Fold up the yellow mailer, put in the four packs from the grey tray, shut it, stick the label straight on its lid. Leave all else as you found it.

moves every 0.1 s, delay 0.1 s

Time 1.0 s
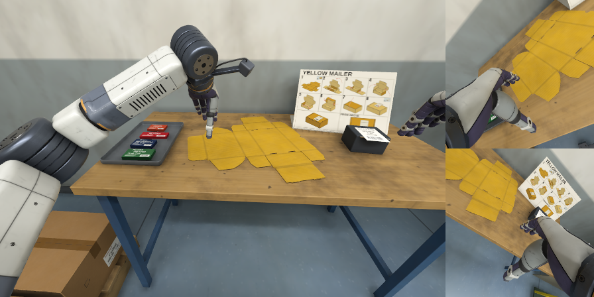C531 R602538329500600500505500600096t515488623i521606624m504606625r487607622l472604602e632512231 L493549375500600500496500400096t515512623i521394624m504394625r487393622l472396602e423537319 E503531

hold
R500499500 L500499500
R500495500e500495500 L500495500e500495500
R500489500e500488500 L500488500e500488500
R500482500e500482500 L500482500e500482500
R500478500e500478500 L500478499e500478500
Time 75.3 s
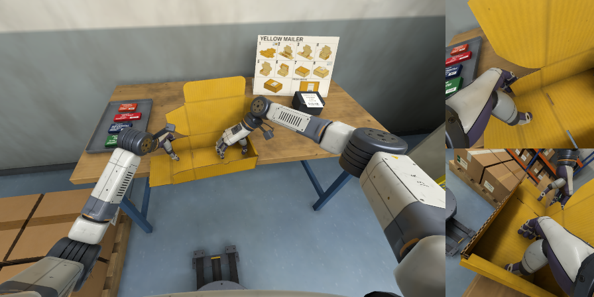C548 R511637373499600500403499476074t518500624i521589625m504589625r488591622l473591609e584573320 L454633373537593507524497403062t515492625i521415626m504415625r488414622l474419611e413619274 E498549

hold
R502506501t497506500i500499500
R504510501499500501500t497507500
R504511500m500500501
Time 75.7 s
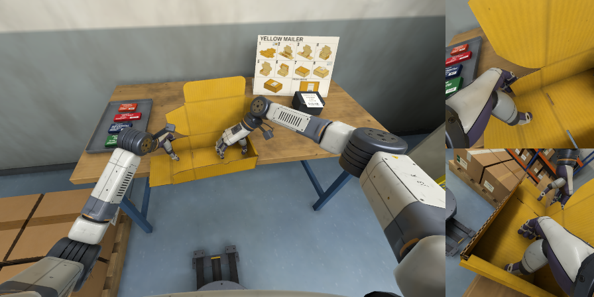C548 R511637372499600500403499477074t518501624i521589625m504589625r488591622l473591609e584573320 L454633373537593507524497403062t515492625i521415626m504415625r488414622l474416611e413619274 E498549

hold
R502511500t498504500
Ri500501500
Rt498503500
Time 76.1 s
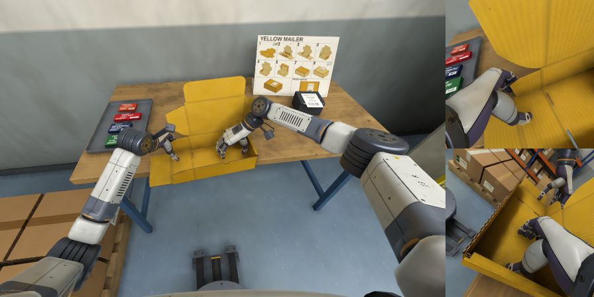C548 R512637373499600500403499477073t517502624i521588625m504591625r488591622l473591609e584574320 L454633373537593507524497403062t515492625i521415626m504415625r488414622l474416611e413619274 E498549

Rt498503501m500499500 L503501494500500503500
L508502479500501507500
L517502469501501512500
Rt498503500 L525502469502501516500
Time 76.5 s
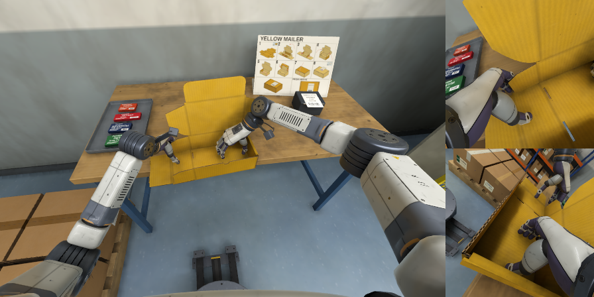C548 R512637373499600500403499477073t517502624i521589625m504591625r488591622l473591609e584574320 L456634368532595507524499403062t515492625i521414626m504414625r488414622l474416611e413620272 E498549

L533501476501500516500
L538501485499500513500
L541501496498500510500i500503500
L541501507498500508500
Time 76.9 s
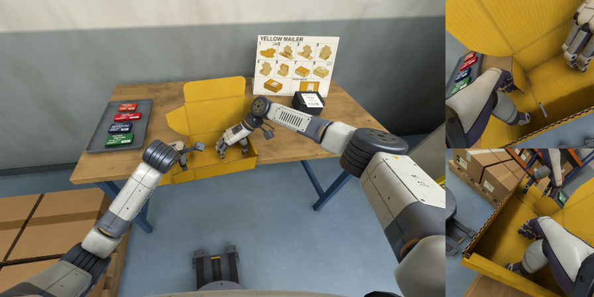C548 R512637373499600500403499477073t517502624i521590625m504591625r488591622l473591609e584574320 L468634359512599508524505403063t515492625i521413626m504414625r488414622l474416611e418622271 E498549

L538501518498500506500i500503499e528492531
L532501527e523488532
L521502526e516489524
Rt498502501 L511502516
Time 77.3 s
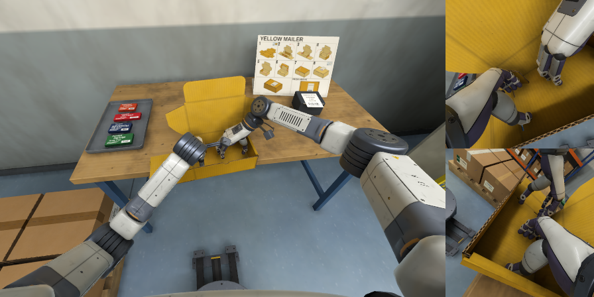C548 R512637373499600500403499477073t517502624i521590625m504591625r488591622l473591609e584574320 L481634366505600506524505403061t515492625i521417625m504415625r488414622l474416611e430620282 E498549

L497501498i500499501l500500499
L481501481l499496499
L466501474501500497500i500499501
L456502480501501494500
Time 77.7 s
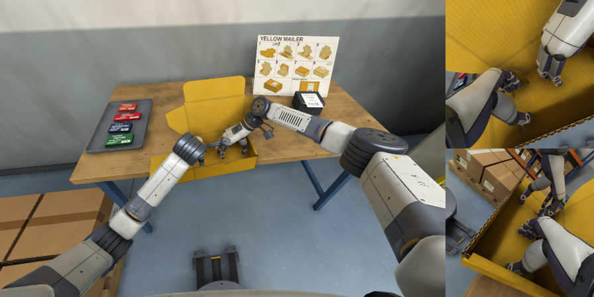C548 R512637373499600500403499477073t517502624i521590625m504591625r488591622l473591609e584573320 L478634363506600507523505403061t515492625i521415626m504415625r488414622l474417611e429620282 E498549

Rt498503500 L453501488503501494500l500499499
Rt498504500i500499500 L456500491504500497500l500499499
Rt498505500 L462499489506500500500l500500499
L466498486508500502500l499496499e466495469
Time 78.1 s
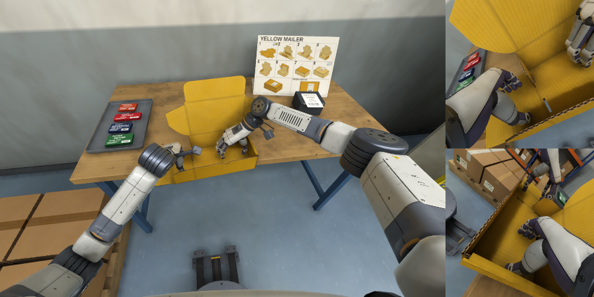C548 R512637373499600500403499477073t517502624i521590625m504591625r488591622l473591609e584573320 L461633357512599512523509403062t515492625i521415626m504415625r488414622l474417611e414621269 E498549

Rt498504500 L475499478510500503500
L488499469511500504500
Rt498503500 L505500467509500503500l500499500
L518501472
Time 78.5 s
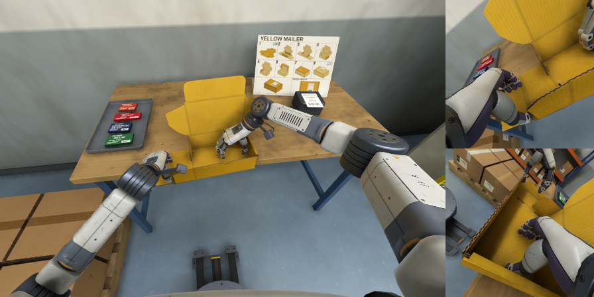C548 R512637373499600500403499477073t517502624i521589625m504591625r488591622l473591609e584573320 L453632347508596525522523405062t515492625i521415626m504415625r488414622l473414610e403620255 E498549

Ri500501500 L527502485l499499499
L534502498
L531501505l499497499
Rt498502501 L518501505500500500500
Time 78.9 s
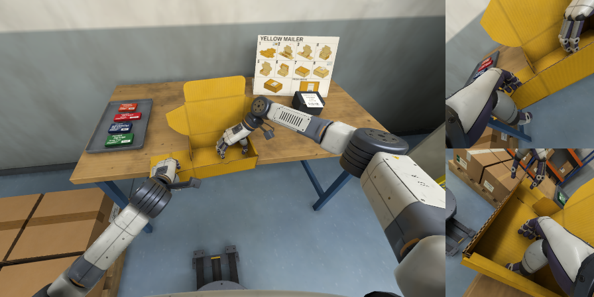C548 R512637373499600500403499477073t517502624i521589625m504591625r488591622l473591609e584574320 L464632342507596528522526406062t515492625i521415626m504415625r488414622l473414610e408624250 E498549

L505501503
hold
hold
hold
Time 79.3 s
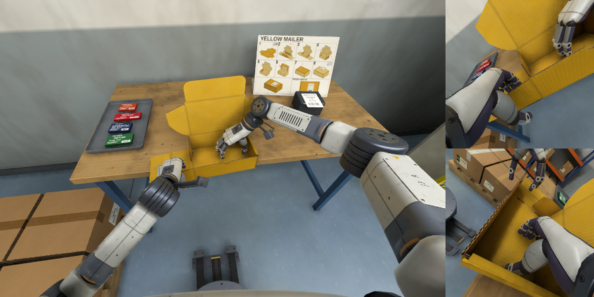C548 R512637373499600500403499477074t517502624i521590625m504590625r488591622l473591609e584573320 L466632342507596528522526406062t515492625i521415626m504415625r488414622l472412609e413626252 E498549

Rt498504500i500499500
Rt498505500 L500502503
L500503504
Rt498504500
hold
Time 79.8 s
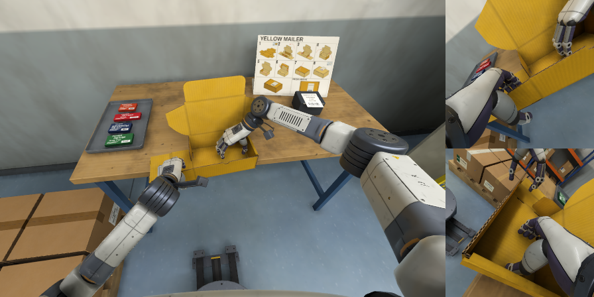C548 R512637373499600500403499477073t517502624i521590625m504591625r488591622l473591609e584573320 L466632342507596528522526406062t515492625i521415626m504415625r488414622l472412609e413626253 E498549

hold
Rt498503500 L492501514499500500500e494495509
L485500527
L486500539497499501500
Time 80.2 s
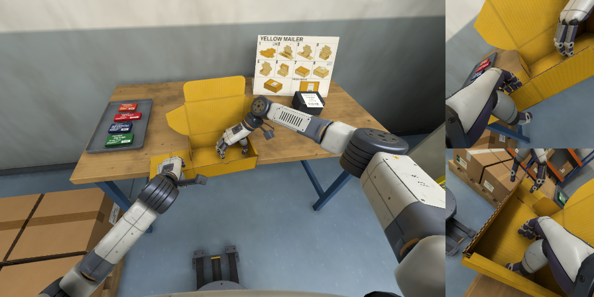C548 R512637373499600500403499477073t517502624i521590625m503591625r488591622l473591609e584574320 L464632346507596528522526406062t515492625i521415626m504415625r488414622l472412609e412625254 E498549

L495502540494499502500
Rt498502501 L507501540493499502500
L516502537494499502500t500497500
L526502531495499502500
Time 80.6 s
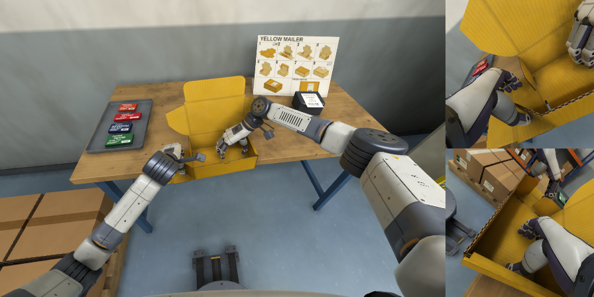C548 R512637373499600500403499477073t517502624i521589625m503591625r488591622l473591609e584574320 L464633360505598521523519405064t515494624i521415626m504415625r488414622l472412609e415623266 E498549

Ri500501500 L533502523495500502500
L538503513492500500500t501496500e527493529
L538505504490500498500e524492526
L536506493487500497500i501499499e524495518
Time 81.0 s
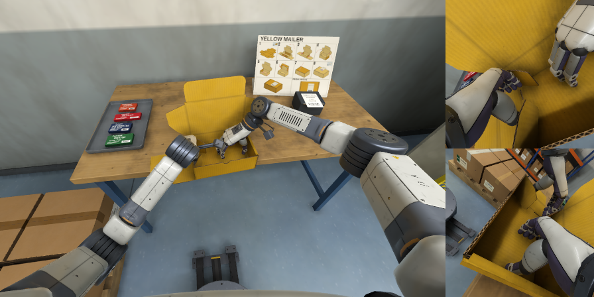C548 R512637373499600500403499477073t517502624i521589625m503590625r488591622l473591609e584573320 L476633367504599512523511403060t515491624i520416626m504415625r488414622l472412609e427621279 E498549

Rt498503500 L532506486487500497500e524499509
L520504489491500498500t501501500
L507503497497500500500
L490500508504500501500t501502500
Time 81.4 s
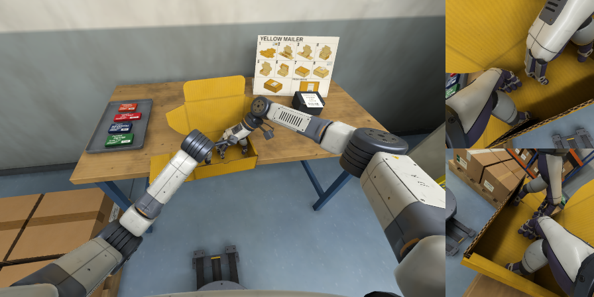C548 R512637373499600500403499477073t517502624i521590625m503591625r488591622l473591609e584573320 L486635362508600498524497403059t515489624i521415625m504415625r488414622l472412609e435620284 E498549

L479498516509500502500
L470497516511500503500t500502500
L468497509512500503500t500502500i500500501
L465498499510500502500
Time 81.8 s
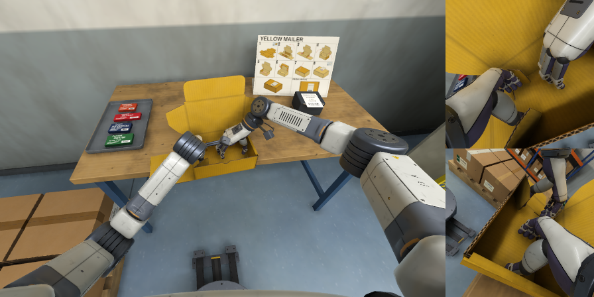C548 R512637373499600500403499477073t517502624i521590625m503591625r488591622l473591609e584574320 L478633367505599510523509403061t516491624i521415625m504415625r488414622l472412609e430620283 E498549

L463499492508500501500
L463498487510500502500
L464496484515499504500e462501463
L467495479519499506500t499500500
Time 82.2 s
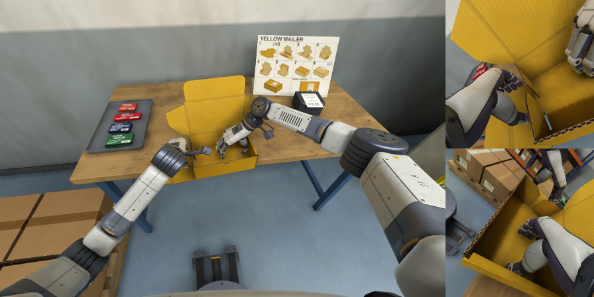C548 R512637373499600500403499477073t517502624i521590625m504591625r488591622l473591609e584573320 L463632363502597524523523405062t516492624i521415626m504415625r488414622l472412609e417621273 E498549

L471495474520499507500
L478497468520499507500
L482498464520498507500
L486500462520498507500e481495445
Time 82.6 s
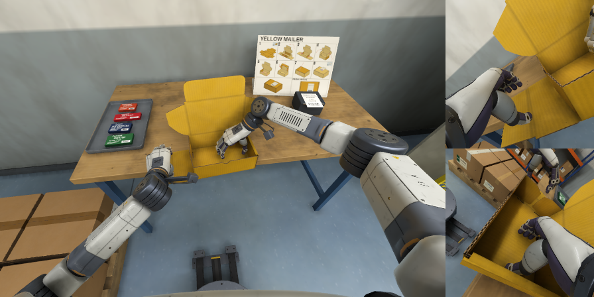C548 R512637373499600500403499477073t517502624i521590625m503591625r488591622l473591609e584574320 L452629353493586550521550416062t515492624i521415626m504414625r488414622l472412609e404621254 E498549

L486501462520498507500
L486506464520499507500
L486514469519499507500
L487524489515499506500
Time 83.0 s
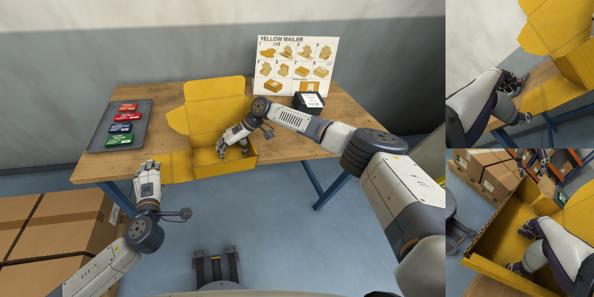C548 R512637373499600500403499477073t517502624i521590625m503591625r488591622l473591609e584574320 L446629338485569571517573433062t515492624i521415626m504414625r488414622l472412609e397618233 E498549

L488531512511499504500e503502500
L491523525506500502500e504506514
L493512524e503505515
L496503515e502503509
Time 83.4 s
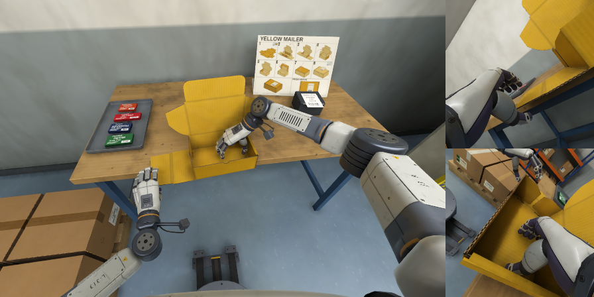C548 R512637373499600500403499477074t517502624i521590625m504590625r488591622l473591609e584573320 L442637342481557580513582444062t515492624i521415626m504414625r488414622l472412609e397618229 E498549

L499501507e501501504
Le501500501
hold
hold
L499484503498501498500
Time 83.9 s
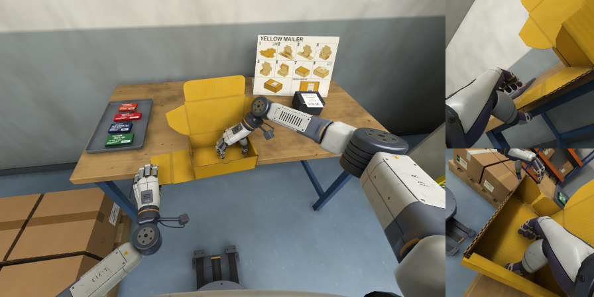C548 R512637373499600500403499477074t517502624i521590625m504591625r488591622l473591609e584573320 L441637344481557580513582444062t515492624i521415626m504414625r488414622l472412609e398618231 E498549

L498466505496503497500
L502453508495505495500e482488512
L507454509494505495500t500499500e484490519
L513457512494504494500e493496526
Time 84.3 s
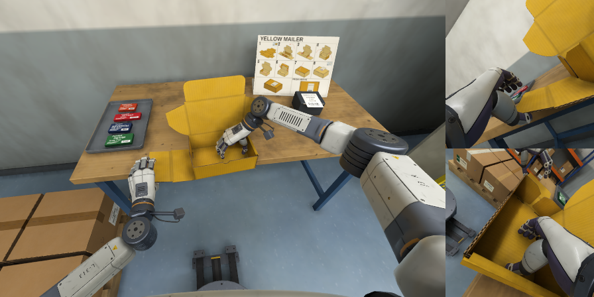C548 R512637373499600500403499477074t517502624i521590625m503591625r488591622l473591609e584573320 L441627345486561578514579440063t515493624i521415626m504414625r488414622l472412609e394616233 E498549

L518460513494503494500e502502531
L524463514494502493500e513508536
L529466515494501493500t501497500e522512541
L533472517494500493500e532514544
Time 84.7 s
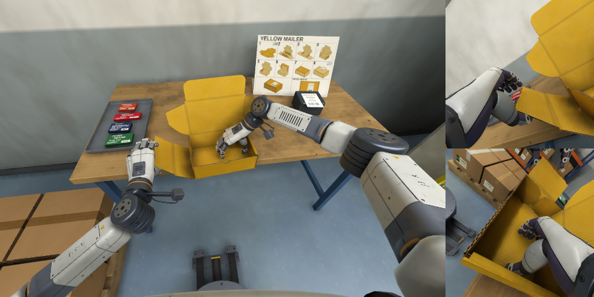C548 R512637373499600500403499477074t517502624i521590625m503591625r488591622l473591609e584573320 L448610349495568573518573434064t515494624i521415626m504414625r488414622l472412609e394616244 E498549

L537477518494500493500t501496500e538514545
L540484518494500493500
L539491517494500493500
L527510512495500494500
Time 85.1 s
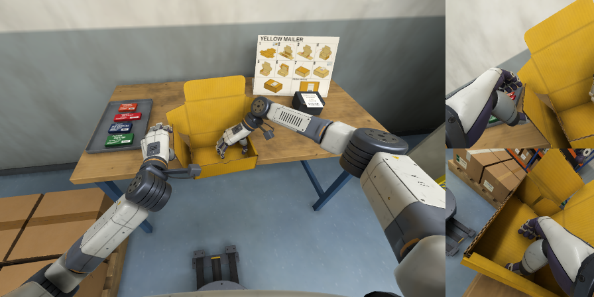C548 R512637373499600500403499477074t517502624i521590625m503590625r488591622l473591609e584574320 L462601355502574567525565428061t515491624i521415626m504414625r488414622l472412609e408621261 E498549

L511527506496501497500
L502530502496506498500t501500500e486498487
L499521501496512498500
L499509502496517498500t501502500
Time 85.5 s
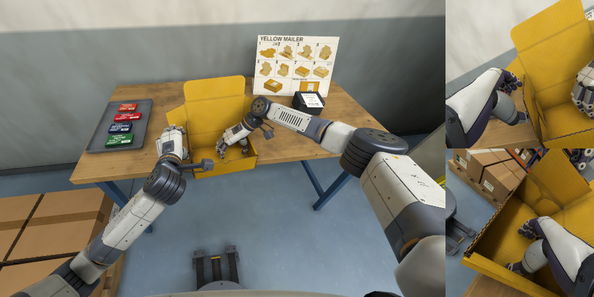C548 R512637373499600500403499477073t517502624i521590625m503591625r488591622l473591609e584574320 L469607357508578562526559424059t515489624i521415626m504414625r488414622l472412609e413623263 E498549

L500504501496519498500
L500500502497520499500t500502500
L500501502497521500500i500501499
L500500504496521502500
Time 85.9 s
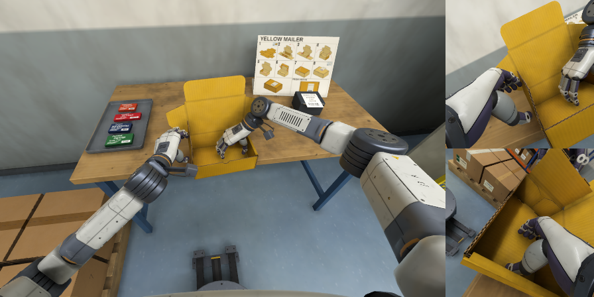C548 R512637373499600500403499477073t517502624i521590625m503591625r488591622l473591609e584574320 L470610357524580555507555417061t516491624i521414626m504414625r488414622l472412609e399616262 E498549

L500501504496521503500
L501501504496520503500
L501502503496520503500
L502501504496520503500
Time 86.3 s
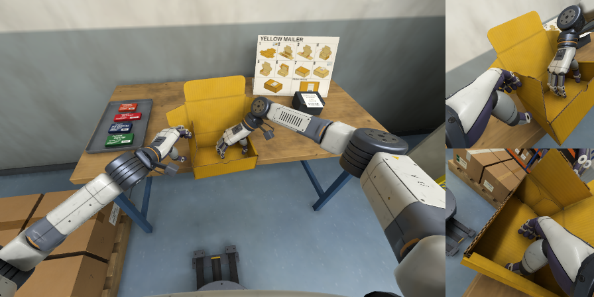C548 R512637373499600500403499477073t517502624i521590625m503591625r488591622l473591609e584574320 L470610357534584543482551416061t515491624i520415625m504414625r488414622l472412609e386603266 E498549

L503502504497521504500
L504502505498521505500i501500501
L504503505499521506500
L505503506499520506500i502500501
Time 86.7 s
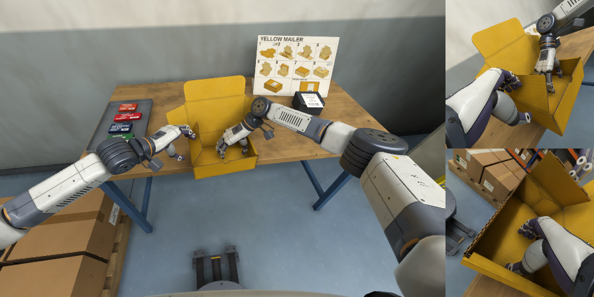C548 R512637373499600500403499477073t517502624i521590625m503590625r488591622l473591609e584574320 L471610357539587529456546423061t515491624i520415625m504414625r488414622l472412609e378589272 E498549

L506504506499520506500
L507504506500520506500
L507505507501520506500i501499500
L508506507502520506500
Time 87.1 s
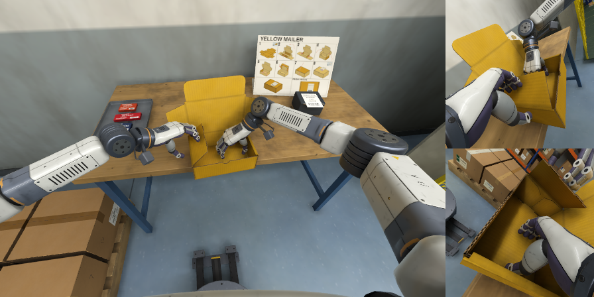C548 R512637373499600500403499477073t517502624i521590625m503590625r488591622l473591609e584574320 L472611359538590519434541438061t515491624i521416626m504414625r488414622l472412609e378579280 E498549

L508507507502521506500
L509508507503521505500
L508511508503520505500
L507514507502518507500i500498499
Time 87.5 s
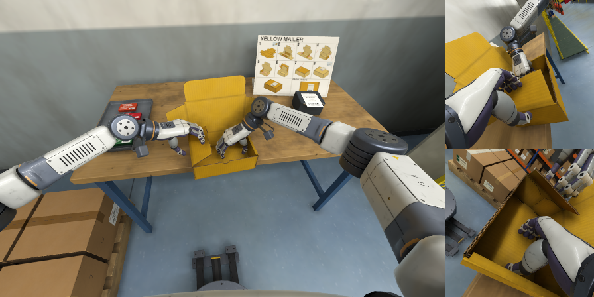C548 R512637373499600500403499477073t517502624i521590625m503591625r488591622l473591609e584574320 L475613361536593512416537460061t515491624i522415626m504414625r488414622l472412609e383581287 E498549

L506515507500514510500
L504517505497508515500
L503519503496503518500t500499500i499501500r500503500l500503500
L502516503496501516500t500494500i499504500m500502500
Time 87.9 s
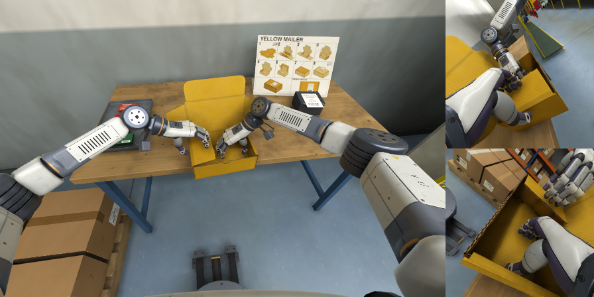C548 R512637373499600500403499477073t517502624i521590625m503590625r488591622l473591609e584574320 L477618362526596506406526478062t515491624i522414625m504414625r488414622l472412609e390581295 E498549

L502512502497500513500t500487500i499508501m500504500r500505500l500505500
L502509502498500509500t501475497i500513500m500508500e507491511
L501509502498499508500t502473495i500515499m500510499r500505500l500505500
L500510502t503466489i500519496m500512498r500505500l500504500
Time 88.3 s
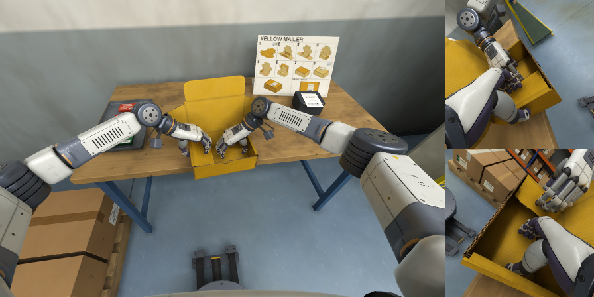C548 R512637373499600500403499477073t517502624i521590625m503590625r488591622l473591609e584574320 L477623362507600502403507478048t515482624i521420626m504417625r488419622l472417609e394578300 E498549

L501512502t502475493i499513498m500506499
L503511502t501481495m500505499r500507500l500507500
L505509502t500492499i500502500m500501501
Lt500498500i501500500m500499501
